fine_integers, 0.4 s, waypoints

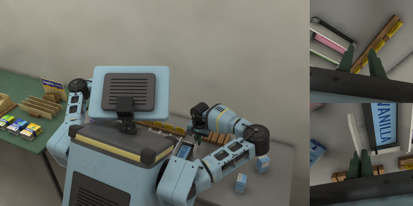R 471 -179 84, 1 -1 -100, -1 100 -1, 3. L 497 165 149, 0 0 -100, 93 38 0, 30. Base. Camera -495 -457 1104, 70 38 -61, 44 -90 -5
47145,-17907,8446,-170,31357,-99,319,49690,16541,14866,-17493,-26029,-4,3022,0,0,0

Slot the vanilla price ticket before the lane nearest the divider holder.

42957,-14576,8090,-159,31405,-8,23,55967,13075,10307,-21971,-22441,28,3014,-1,-9,0
